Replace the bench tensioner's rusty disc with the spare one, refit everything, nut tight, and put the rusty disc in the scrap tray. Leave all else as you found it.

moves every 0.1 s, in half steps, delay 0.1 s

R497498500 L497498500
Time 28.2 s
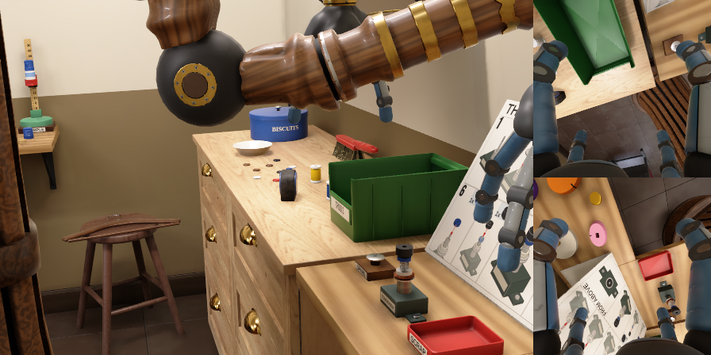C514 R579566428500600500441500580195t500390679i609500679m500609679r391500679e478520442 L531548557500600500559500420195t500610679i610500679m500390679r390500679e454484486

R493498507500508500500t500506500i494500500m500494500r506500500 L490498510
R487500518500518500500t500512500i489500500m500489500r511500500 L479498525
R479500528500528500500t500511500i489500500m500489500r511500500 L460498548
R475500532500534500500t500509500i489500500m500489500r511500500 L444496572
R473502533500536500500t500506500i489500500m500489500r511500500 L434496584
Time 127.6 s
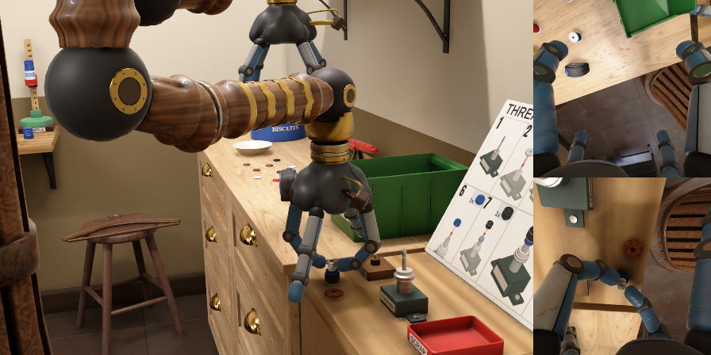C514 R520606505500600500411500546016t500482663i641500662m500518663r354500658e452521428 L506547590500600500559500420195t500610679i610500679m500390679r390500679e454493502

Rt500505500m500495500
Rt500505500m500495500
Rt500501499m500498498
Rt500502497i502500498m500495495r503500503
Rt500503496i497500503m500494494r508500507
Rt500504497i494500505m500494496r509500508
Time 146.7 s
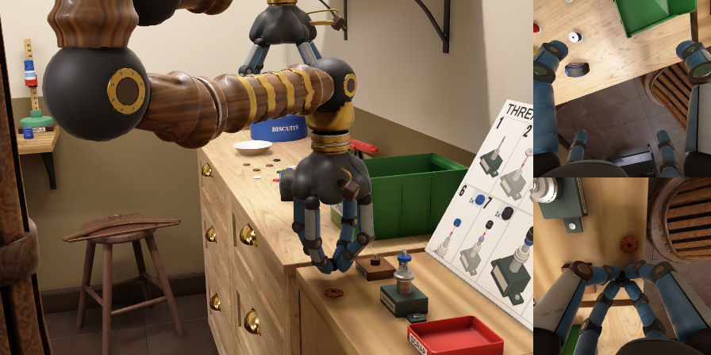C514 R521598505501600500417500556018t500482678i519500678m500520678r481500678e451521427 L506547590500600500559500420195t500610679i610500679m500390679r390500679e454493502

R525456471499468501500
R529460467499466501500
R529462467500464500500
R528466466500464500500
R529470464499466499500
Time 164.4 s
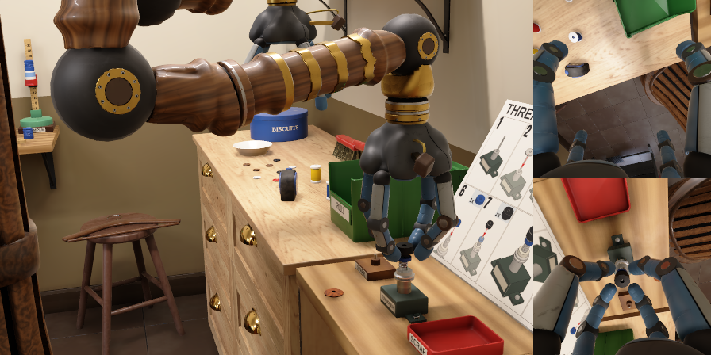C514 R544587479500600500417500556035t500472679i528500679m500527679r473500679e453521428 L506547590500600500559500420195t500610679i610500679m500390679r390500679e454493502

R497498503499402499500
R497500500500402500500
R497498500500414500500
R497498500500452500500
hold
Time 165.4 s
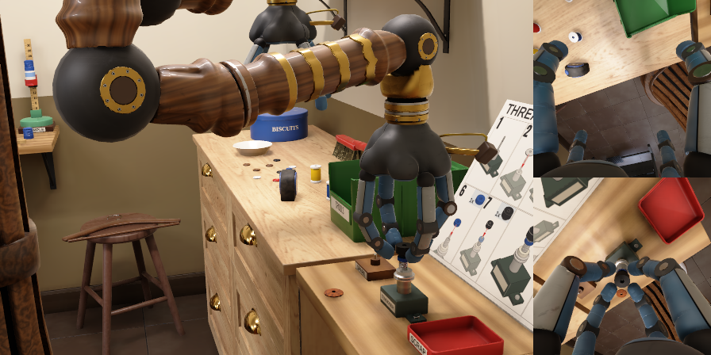C514 R544587479500600500404500473031t500474679i525500680m500525679r475500679e454521427 L506547590500600500559500420195t500610679i610500679m500390679r390500679e454493502

Rt500504500i494500499m500495500r506500500
R497498500500508500500t500504500i494500500m500495500r505500500
R497498500500542500500t500504500i499500500m500495500r501500500
R499498501500580500500t500501500i498501499m500499499r502500499
R499500501500596500500t500504497i491501494m500492495r510500495
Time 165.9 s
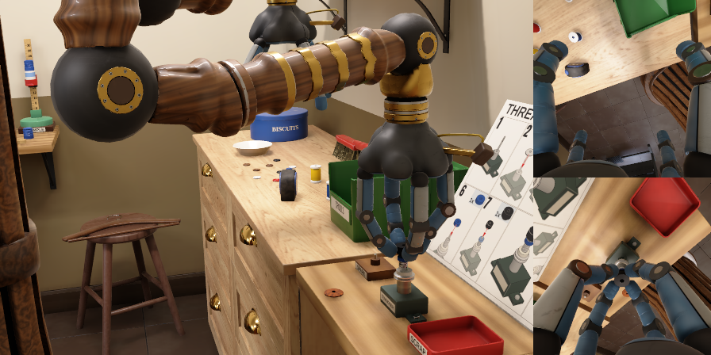C514 R544586479500600500400500496021t500479679i520499680m500520680r479500680e454521427 L506547590500600500559500420195t500610679i610500679m500390679r390500679e454493502

R497500500500598500500t500509495i483501491m500484491r518500491
R497498500500598500500t500513492i477500487m499478487r523499487
R497498500500600500500m500480488
R499498501500600500500i479500488r521500487
R499496501500598500500m501481489
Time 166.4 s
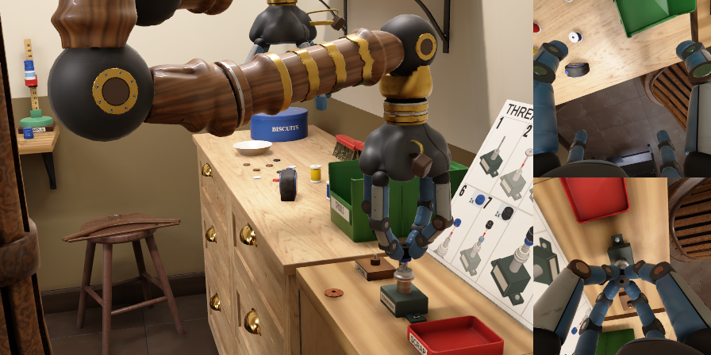C514 R544587479500600500445500584018t500481678i518500679m500518678r481500679e452521429 L506547590500600500559500420195t500610679i610500679m500390679r390500679e454493502

R497496500500598500500
R497498500500598500500r521501488
R497498500500598500500
R497496500500598500500
R497496500500596500500
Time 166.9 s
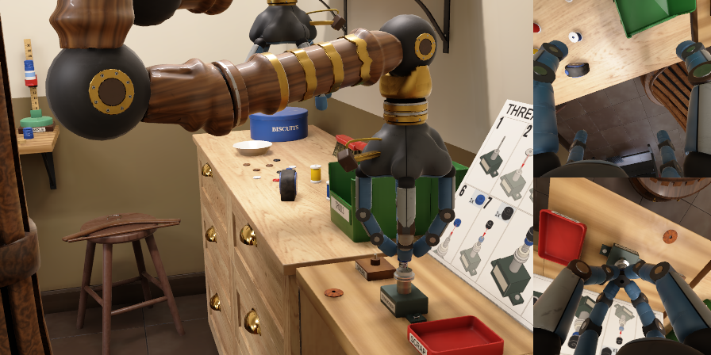C514 R544587479501600500526500597018t500481677i518500679m500518678r481500679e451521431 L506547590500600500559500420195t500610679i610500679m500390679r390500679e454493502

R497498500500594500500
R497498500500594500500
R497496500501594501500
R497496500501594501500
R497498500500594500500
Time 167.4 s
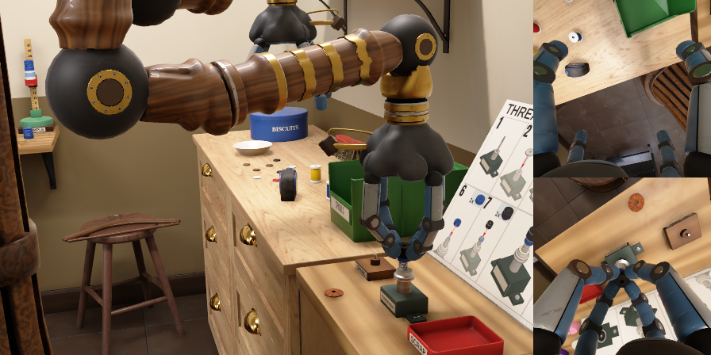C514 R544587479500600500592500540018t500481677i519500679m500518678r481500679e450521433 L506547590500600500559500420195t500610679i610500679m500390679r390500679e454493502

R497498500500594500500
R497496500500594500500
R497498500500594500500
R497498500500594500500
R497496500500594500500
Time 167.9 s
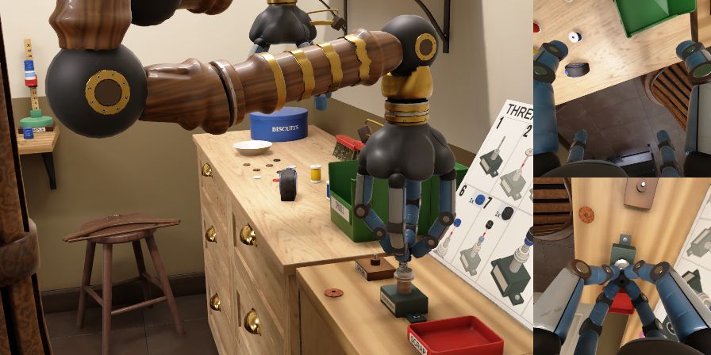C514 R544587479500600500588500453018t500481677i519500679m500518678r481500679e449521435 L506547590500600500559500420195t500610679i610500679m500390679r390500679e454493502

R496498501500594500500
R496498501500594500500t500511494i479499488m501481489r522502487
R497498500500594500500
R497498500501594499500
R497498500500594497500
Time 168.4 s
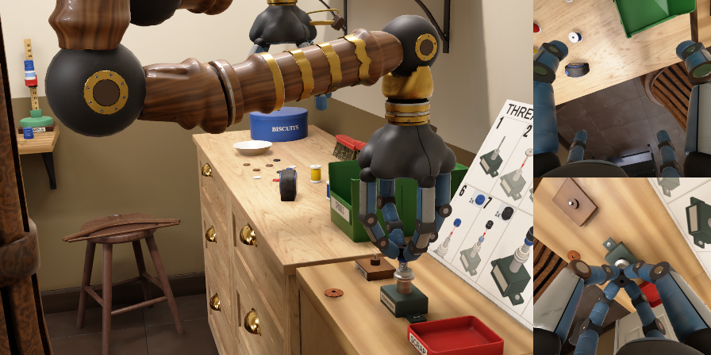C514 R544587479500600500518500402018t500481678i519499679m500518678r481500679e449521437 L506547590500600500559500420195t500610679i610500679m500390679r390500679e454493502

R499498501499594499500
R499498501500570500500
R499498501500532500500
hold
hold
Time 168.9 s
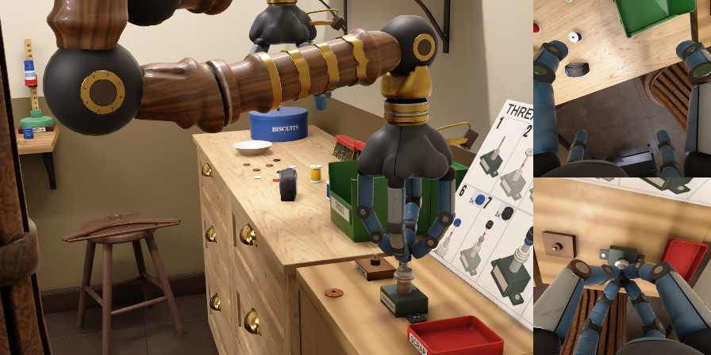C514 R544587479500600500460500408018t500481678i519499679m500518678r481501679e448521438 L506547590500600500559500420195t500610679i610500679m500390679r390500679e454493502

Rt500508496i485499492m501486493r515501492
Rt500502499i495500498m500496498r505500498
R497498500500498500500t500499500i501500500m500501500r499500500
R497498500t500499500i501500500m500501500r499500500
R497498500500498500500t500498499i502500499m500501499r498500499
R497498500501490499500t500498499i502500499m500502499r498500499
R497498500501458499500t500494500i507500500m500506500r493500500
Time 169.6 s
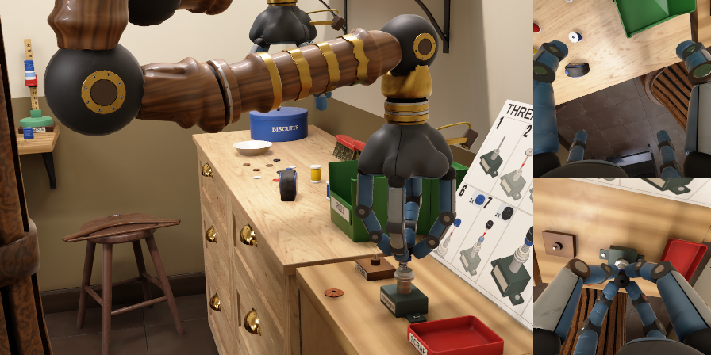C514 R544587479500600500461500408022t500479678i521500679m500521679r479500679e448521439 L506547590500600500559500420195t500610679i610500679m500390679r390500679e454493502

R497498500500424500500t500495501i506500500m500506500r494500500
R499498501500408500500
R499498501500406500500t500499501i502500500
R496498501500406500500m500501501
R497498500499406499500
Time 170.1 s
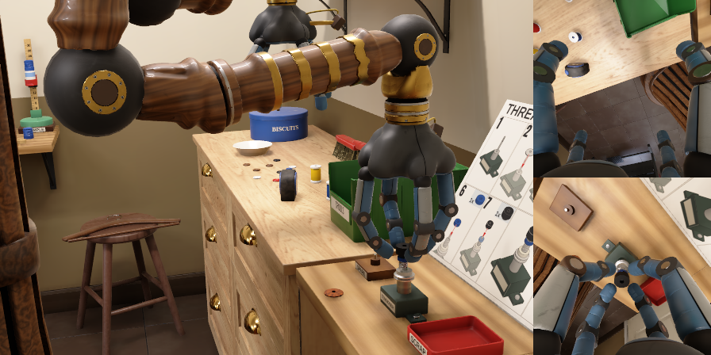C514 R544587479500600500527500404034t500473678i527500678m500527678r473500679e449521437 L506547590500600500559500420195t500610679i610500679m500390679r390500679e454493502

R497498500499406499500
R497498500500406500500
R497500500500406500500
R497500500500406500500
R497498500500406500500
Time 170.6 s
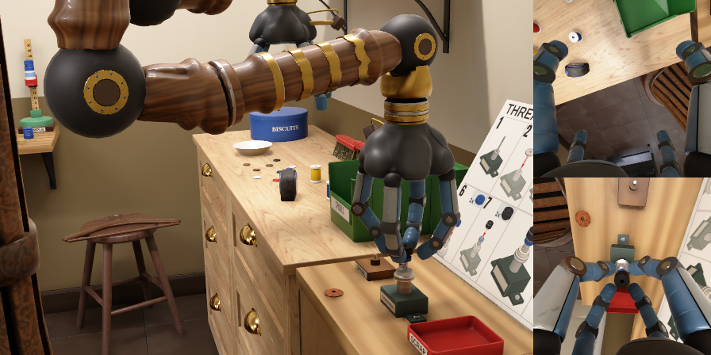C514 R544587479500600500592500461035t500473679i527500679m500527679r473500679e449521435 L506547590500600500559500420195t500610679i610500679m500390679r390500679e454493502

R499498501500406500500
R497498500500406500500
R496498501500406500500
R497498500499406499500
R499498501499406499500
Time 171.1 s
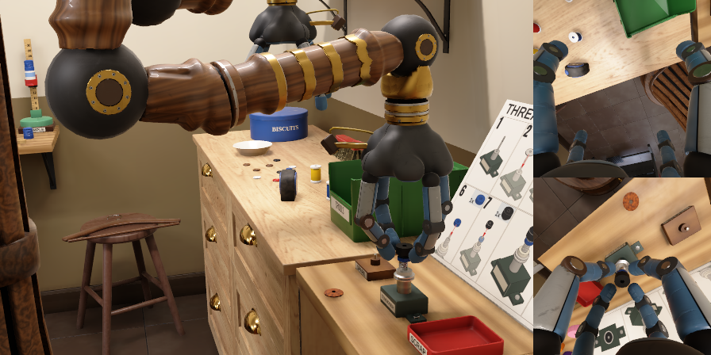C514 R544587479500600501588500548035t500473679i527500679m500527679r473500679e450521433 L506547590500600500559500420195t500610679i610500679m500390679r390500679e454493502

R497498500500406500500
R497498500500406500500
R497498500500406500500
R499498501499404499500
R497498503499402499500
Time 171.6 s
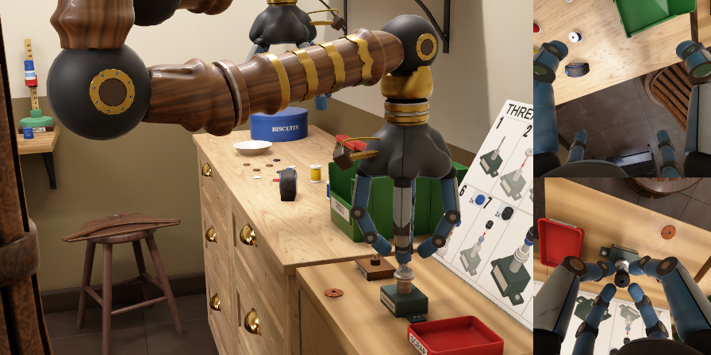C514 R544587479500600500517500598035t500473679i527500679m500527679r473500679e451521431 L506547590500600500559500420195t500610679i610500679m500390679r390500679e454493502

R497498500500402500500
R497498500500402500500
R497498500500402500500
R497498500500400500500
R497498500500400500500
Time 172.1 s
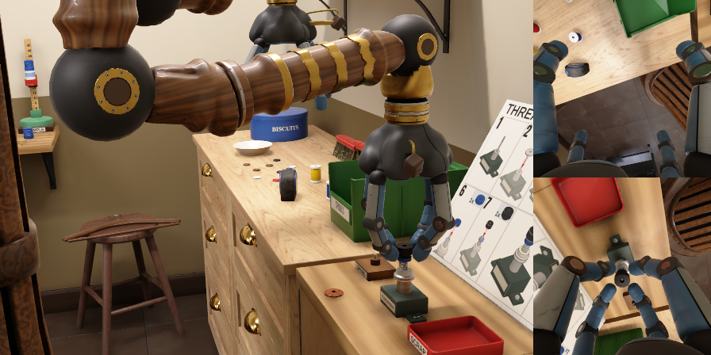C514 R544587479500600500431500572035t500473679i527500679m500527679r473500679e453521429 L506547590500600500559500420195t500610679i610500679m500390679r390500679e454493502

R497498500500402497500
R496498501501402499500
R497498500500402500500
R499498501500428500500
R499498501500468500500
